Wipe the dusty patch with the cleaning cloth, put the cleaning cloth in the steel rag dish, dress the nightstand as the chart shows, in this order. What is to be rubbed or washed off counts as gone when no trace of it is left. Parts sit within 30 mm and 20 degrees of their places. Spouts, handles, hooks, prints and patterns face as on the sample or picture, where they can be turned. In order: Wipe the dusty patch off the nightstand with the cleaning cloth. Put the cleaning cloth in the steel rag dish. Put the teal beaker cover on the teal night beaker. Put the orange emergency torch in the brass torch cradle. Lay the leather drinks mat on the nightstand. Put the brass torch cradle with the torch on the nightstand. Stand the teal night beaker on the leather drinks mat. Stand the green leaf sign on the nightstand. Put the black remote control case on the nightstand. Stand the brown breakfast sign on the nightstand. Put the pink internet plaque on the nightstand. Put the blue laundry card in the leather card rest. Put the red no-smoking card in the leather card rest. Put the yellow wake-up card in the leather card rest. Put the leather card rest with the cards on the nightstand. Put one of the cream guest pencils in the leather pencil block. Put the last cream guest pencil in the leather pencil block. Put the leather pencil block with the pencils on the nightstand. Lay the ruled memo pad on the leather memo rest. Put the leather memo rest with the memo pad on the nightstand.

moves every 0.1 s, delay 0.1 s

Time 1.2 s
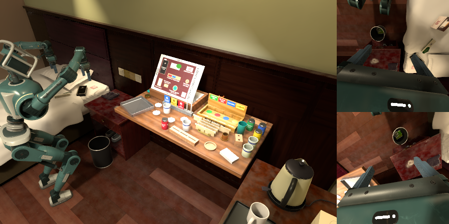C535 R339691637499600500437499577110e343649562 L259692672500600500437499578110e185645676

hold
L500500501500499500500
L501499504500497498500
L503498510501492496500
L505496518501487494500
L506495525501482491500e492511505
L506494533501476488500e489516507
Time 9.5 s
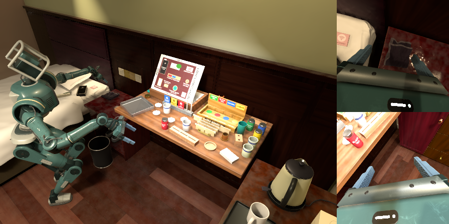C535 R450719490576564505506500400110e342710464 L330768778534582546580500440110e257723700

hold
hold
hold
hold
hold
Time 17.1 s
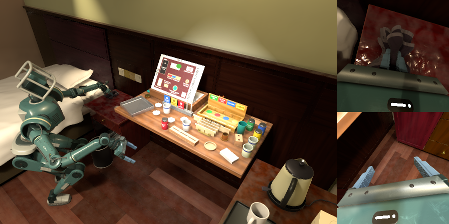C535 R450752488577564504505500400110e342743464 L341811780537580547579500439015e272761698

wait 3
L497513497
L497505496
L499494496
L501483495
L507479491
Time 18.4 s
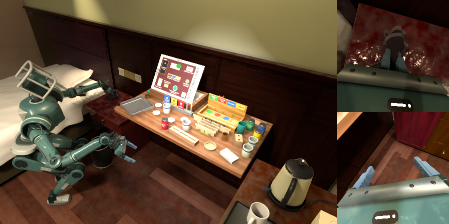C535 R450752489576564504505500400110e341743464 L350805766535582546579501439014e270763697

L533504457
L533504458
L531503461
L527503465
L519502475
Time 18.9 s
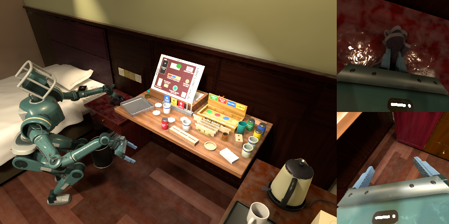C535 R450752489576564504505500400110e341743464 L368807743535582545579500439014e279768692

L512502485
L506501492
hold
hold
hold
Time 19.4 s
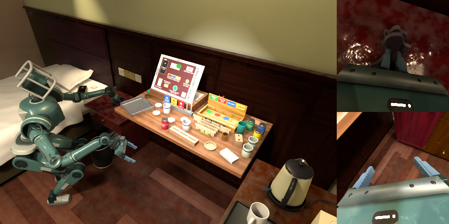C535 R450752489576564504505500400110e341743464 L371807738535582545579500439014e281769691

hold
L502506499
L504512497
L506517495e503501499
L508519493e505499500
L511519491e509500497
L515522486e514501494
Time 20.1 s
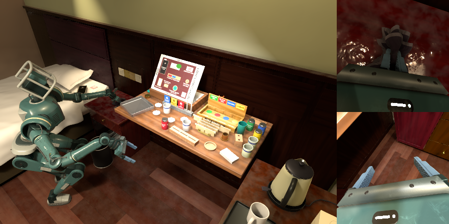C535 R450752488577564504505500400110e342743464 L375811737536581547579500439014e284769690

L522523479e520498493
L527522473e526496491
L531522470e530495489
L532522469e532494487
L532522470e533493484
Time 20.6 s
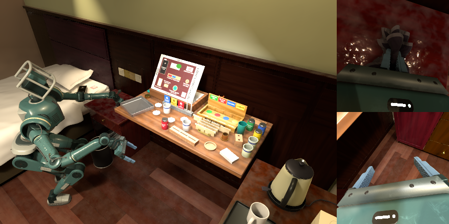C535 R450752488577564504505500400110e341743464 L390812725536580548579500439014e296765687

L531522470e533491482
L527522470497501502500e530494482
L520521471e523496484
L507521470e509502491
L495522469
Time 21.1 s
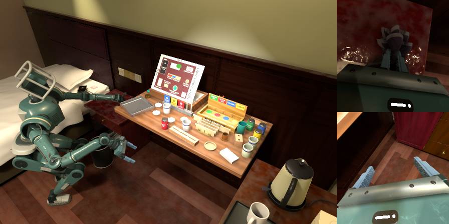C535 R450752488577564504505500400110e341743464 L403812712537580548579500439014e308760681

L484521478
L477521491
L470522506
L464521518
L460521526
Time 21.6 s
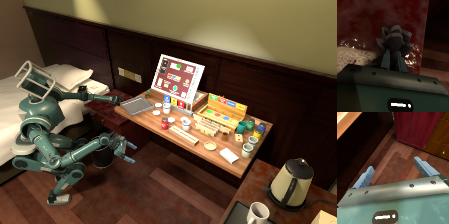C535 R450752488577564504505500400110e341743463 L393812709539580546578498438014e298762688

L460521528
L460521528
L460521528
L460521528
L461521526
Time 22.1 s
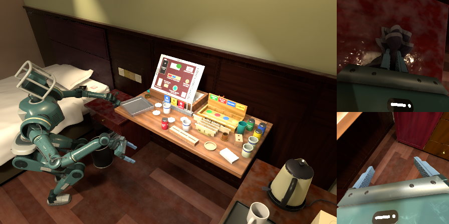C535 R450752488577564504505500400110e341743464 L376812723539580546579498438014e281758697

L466521516
L471521505
L476521489
L482521477
L495521470
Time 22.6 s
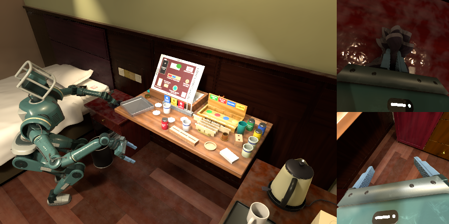C535 R450752488577564504505500400110e341743464 L365812724538579548579499439014e271754701

L508521469
L520521468
L528521468
L531521469
L532521469
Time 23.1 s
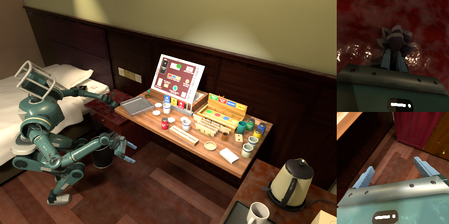C535 R450752488577564504505500400110e341743464 L374812712537580548579500439014e282760696

L532521469
L531520469
L528517472
L523511476
L519497480
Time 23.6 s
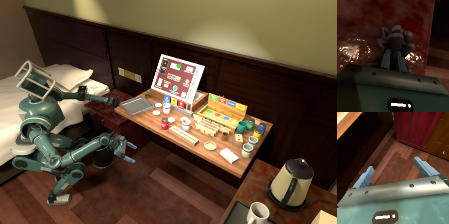C535 R450752488577564504505500400110e341743464 L392812698536581547579500439014e298764686

L517481484
L517465488
L515459489
L511468491
L507481494
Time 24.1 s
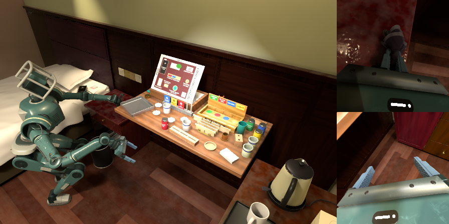C535 R450752489576564504505500400110e342743464 L399798691535582545579500439014e307759683

L503491497
hold
hold
hold
hold
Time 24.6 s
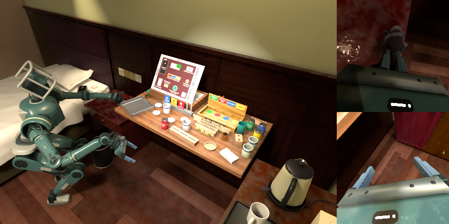C535 R450752489576564504505500400110e342743464 L400795690535582545579500439014e308758682

hold
hold
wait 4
L500500499500502500500
L499499498500505500500
L497497497500510500500
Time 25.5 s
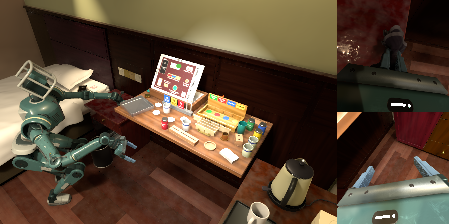C535 R450752489576564504505500400110e341743464 L400794690537582544577500436014e307758683

L495495496500515500500
L494494494500518500500
L494494493500519500500
L493494493500520501500
L493493493500520500500e482491515
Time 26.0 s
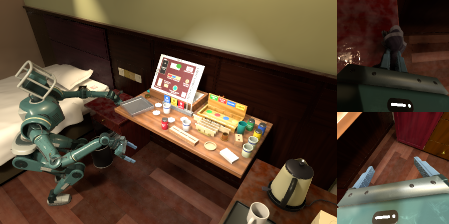C535 R450752489576564504505500400110e341743464 L397792687548582531554500416014e299757690

L493493493500520500500
L493494493499521500500
L493494493499521500500
L492493492500520500500
L492493492500520500500
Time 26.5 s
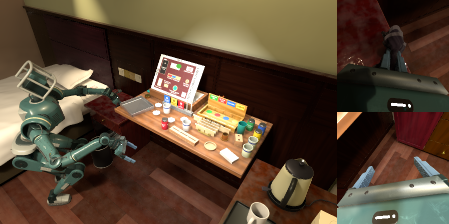C535 R450752489576564504505500400110e341743464 L393788683556582512521500402014e291753696

L492494492500520500500
L491494493500521500500
L491494492500521500500
L489492491499521500500
L485489489500520500500
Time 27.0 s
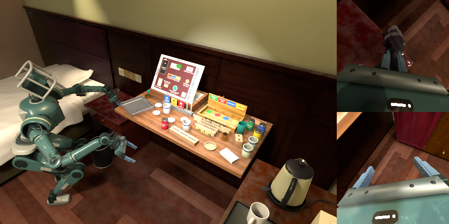C535 R450752489576564504505500400110e341743464 L387784678556582489481500402014e284750699

L479485486500520500500
L474482483500521500500
L471479483500520501500
L471479483500517501500
L477483486499513500500
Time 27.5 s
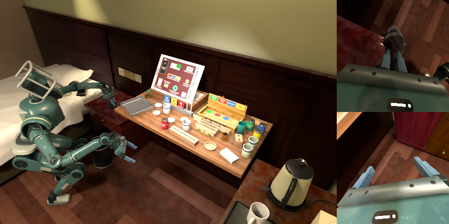C535 R450752489576564504505500400110e341743464 L373774670550582472451500413014e276744703

L485489491499509500500
L493495495
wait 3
L500500500
hold
hold
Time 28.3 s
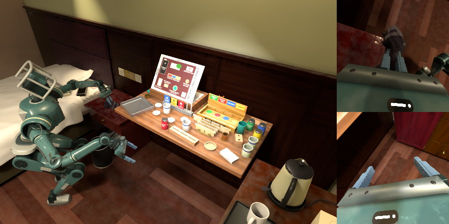C535 R450752489576564504505500400110e341743464 L371772668548582469447500415014e273743704

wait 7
R500497500 L500497500
R500492500e500492500 L500492500e500491500
R500486500e500485500 L500486500e500484500
R500481500e500480500 L500480500e500479500
R500477500e500478500 L499477500e501478500
R500473500e501476500 L500473500e501477500
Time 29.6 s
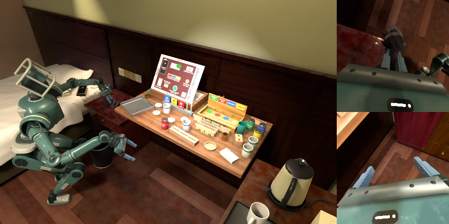C535 R450745489576564504505500400110e342735464 L371765668548582469447500415014e273735704

R500474500e501477501 L500474500e501478500
R500477500e500478500 L500477499e501478500
R500479500e500479500 L500479499e500479500
R500479500e500479500 L500479500e500480500
R500480500e500479500 L500480500e500480500
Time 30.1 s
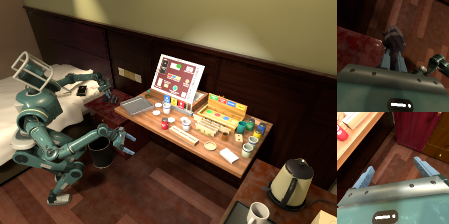C535 R450731489576564504505500400110e342723464 L371751668548582469447500415014e274723704

R500480500e500479500 L500480500e500479500
R500479500e500479500 L500479500e500478500
R500478500e500479500 L500478500e500479500
R500480500e500480500 L500480500e500480500
R500480500e500480500 L500481500e500480500
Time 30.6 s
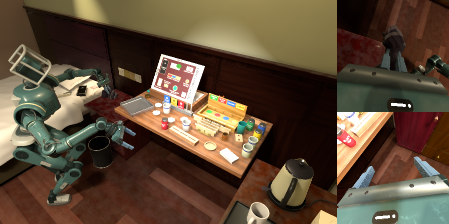C535 R450720489576564504505500400110e342712464 L371740668548582469447500415014e274712704

R500481500e500480500 L500481500e500480500
R500480500e500479500 L500480500e500480500
R500480500e500479500 L500479499e500480500
R500479500e500479500 L500478499e500479500
R500480500e500479500 L499480500e500479500
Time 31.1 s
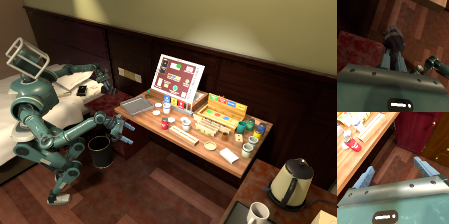C535 R450710489576564504505500400110e342701464 L371729668548582469447500415014e274701704

R500484500e499481499 L499485500e499480500
R500490500e499486499 L500491500e499486500
hold
L500499500
hold
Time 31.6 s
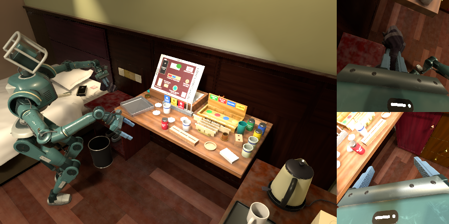C535 R450705489576564504505500400110e342696463 L371725668548582469447500415014e273695704

hold
hold
hold
hold
B500499499
B504495493
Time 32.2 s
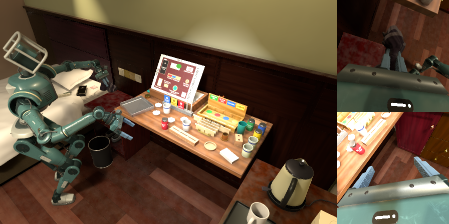C535 R450705488576564504505500400110e341696463 L371725668548582469447500415014e273695704

B510487482
B516478471
B520472463
L500500498501501500500 B521469459
B521470460
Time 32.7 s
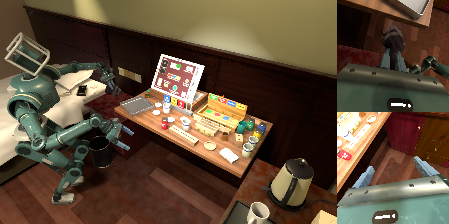C535 R451705459576564496494500400110e340696446 L391725646545582464438500422014e298695693

B518474465
B513481474
B507490486
L499499501 B507498492
B517501486
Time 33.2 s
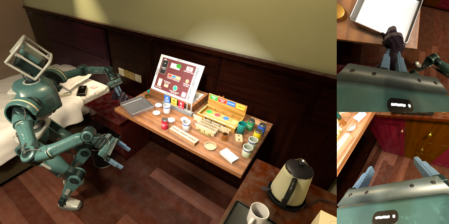C535 R449704437576564489486500401110e338696433 L405724628542582461431500427014e316695682

B533501472
B547500460
B553499455
B550499458
B540499466
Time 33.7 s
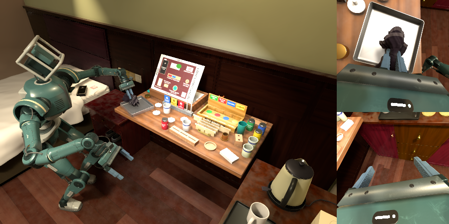C535 R456705414573564479472500404110e344696427 L439725609535582455422500438014e355695676

B525499478
hold
hold
hold
hold
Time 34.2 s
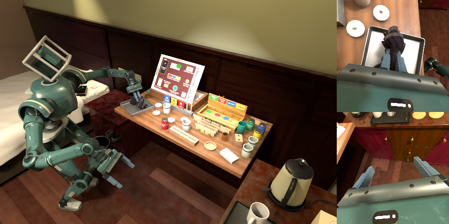C535 R455705409573564477469500405110e345696424 L444724605535582454420500440014e366695673

hold
hold
hold
hold
hold
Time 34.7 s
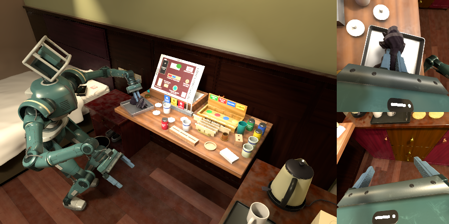C535 R456705409573564477469500405110e345696424 L444725605535582454420500440014e366695673

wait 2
R497497504500500500460 L496499498
R493493509500500500460 L491498495
R487487516500500500460 L483497491
R482482522500500500460 L478496488
R480479526500500500466 L481497489
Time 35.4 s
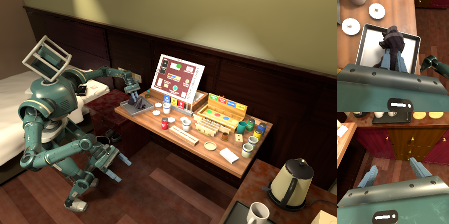C535 R449699417573564476469500405076e342694423 L437723601535582455420500440014e364694675

R480479525 L487498492
R485484519
R491490512 L498499499
R496496506
hold
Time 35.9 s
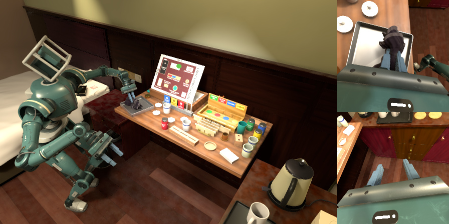C535 R444693424573564476469500405056e339692421 L435723600535582454420500440014e363693676

hold
hold
hold
hold
L500500499
hold
L500500499
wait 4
B500500502
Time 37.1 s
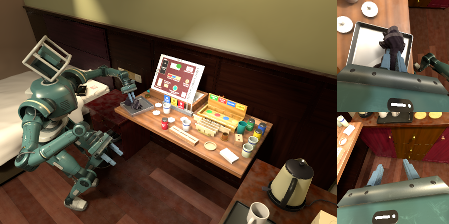C535 R444693424573564477469500405056e339692421 L435723600535582454420500440014e363693675

B502499509
B505498521
R501500500 B508497534
B512497546
B514496556
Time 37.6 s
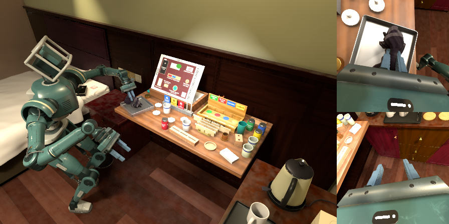C535 R461693439575564485480500402056e354692423 L432723612539582459427500431014e354693678

B516496565
B518495571
B520495576
L501500500500499500500 B520495578
B520495579
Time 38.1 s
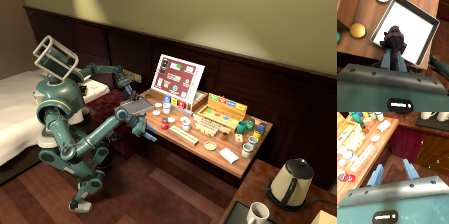C535 R493693475576564503504500400056e395692436 L423723636548582469445500416014e329693683

B519495577
B518495573
B517495567
B515496559
B513497550
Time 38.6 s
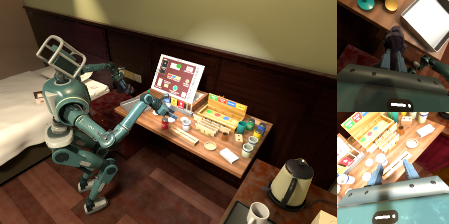C535 R515693522573565523530500405056e431692459 L407723660555582482469500405014e304693680

B510497539
B506498526
B503499513
L499500500500498500500
hold
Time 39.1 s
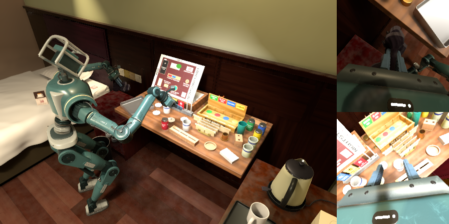C535 R520693539571564529538500407056e442692469 L400723667556582487478500403014e296693678

hold
hold
hold
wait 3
R500501500 L500501500
R500507500e500507500 L500507500e500507500
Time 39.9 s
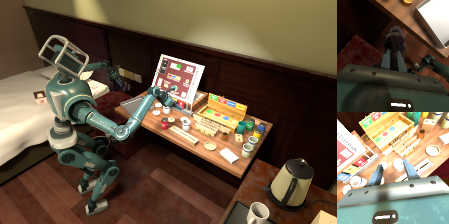C535 R520693538571564529538500407056e442692468 L400723666556582488478500402014e296693678

R500515500e500515500 L500515500e500515500
R500522500e500521500 L500522500e500521500
R500526500e499523499 L500526500e499523500
R500527500e499524499 L500527500e499523500
R500525500e500523500 L500524500e500523500
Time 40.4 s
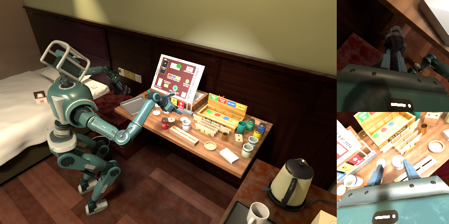C535 R520704538571564529538500407056e441703468 L400735666556582487478500402014e296704678

R500523500e500523500 L500523501e500523500
R500522500e500523500 L500522500e500523500
R500522500e500523500 L500522500e500522500
R500519500e501522501 L500519500e501522500
R500512500e502517502 L500512500e501518500
